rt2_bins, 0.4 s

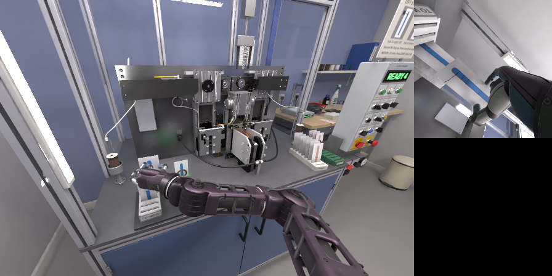R 554 9 211, 100 0 0, 0 100 0, 32, tips 13 9 93, 13 69 93, 5 38 53, -9 35 47, -18 35 42. Base. Head -20 26. Camera 137 -32 497, 85 -31 -44, -34 -94 0

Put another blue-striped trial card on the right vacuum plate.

0 128 128 128 128 128 128 203 128 128 128 128 128 128 128 128 128 128 128 128 128 128 128 129 100 128 128 128
